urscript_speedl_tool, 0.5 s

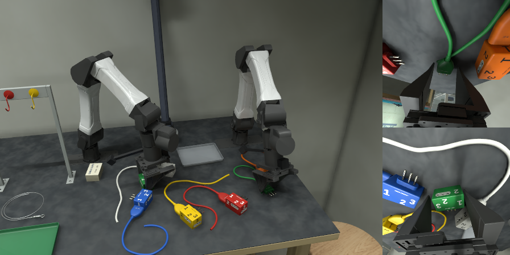R -167 682 837, 6 100 3, -42 0 91, 75. L 241 684 810, 12 95 -30, 87 4 49, 52. Camera 704, -1 49 87, 100 1 0

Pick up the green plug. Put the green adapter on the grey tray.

speedl(in_tool([0.000, 0.000, 0.005, 0.00, 0.00, 0.01]), a=5) # right
rq_move(86) # right
speedl(in_tool([0.001, 0.000, 0.004, 0.01, 0.01, 0.00]), a=5) # left
rq_move(166) # left
